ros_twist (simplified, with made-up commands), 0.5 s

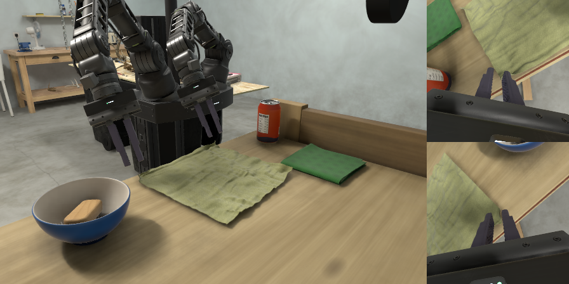R 529 -579 54, 49 1 -87, -46 -84 -27, 19. L 523 -312 53, 56 -5 -83, -60 -71 -37, 19. Camera 1108 -916 339, -65 67 -36, 72 70 0

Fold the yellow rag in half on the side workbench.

right_twist: {linear: {x: 0.008, y: 0.002, z: 0.018}, angular: {x: -0.31, y: 0.05, z: 0.57}}
right_gripper: {position: 0.019}
left_twist: {linear: {x: 0.010, y: -0.003, z: 0.020}, angular: {x: -0.37, y: 0.22, z: 0.55}}
left_gripper: {position: 0.019}
